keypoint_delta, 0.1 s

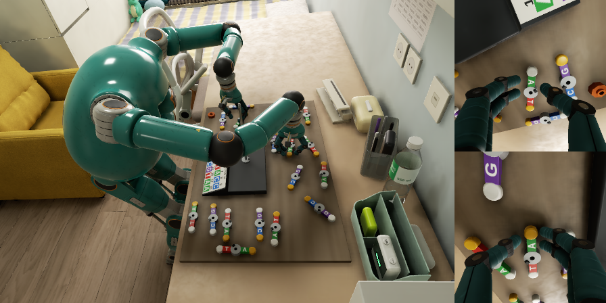R 130 809 804, 0 100 9, -97 -2 24, 27, tips 0 -23 145, 12 22 146, -12 21 146. L -63 771 990, 8 100 6, -87 4 50, 29, tips 0 24 146, 12 -23 147, -12 -23 147. Base. Camera 1588, -9 69 71, 99 13 0

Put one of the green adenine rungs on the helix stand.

R500503500482500505513500497t500504500i500496501m500496501 L501500500496500502503499498t500500500i500500500m500500500
